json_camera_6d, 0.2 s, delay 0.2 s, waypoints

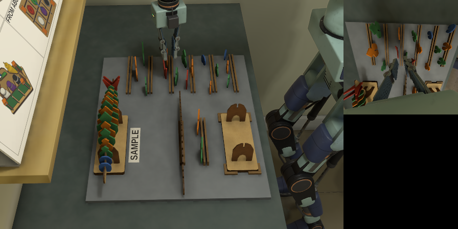R -8 -201 1538, 1 70 72, 95 -22 20, 20. Base. Camera 1097, -1 -69 -72
{"arm": {"position": [-0.008, -0.201, 1.538], "rotation": [-0.304, -0.682, 0.665, 0.953, -0.225, 0.205], "gripper": 0.020}, "base": [0.000, 0.000, 0.000]}

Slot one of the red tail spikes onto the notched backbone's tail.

{"arm": {"position": [-0.022, -0.204, 1.556], "rotation": [-0.228, -0.698, 0.679, 0.974, -0.171, 0.152], "gripper": 0.020}, "base": [0.000, 0.000, 0.000]}
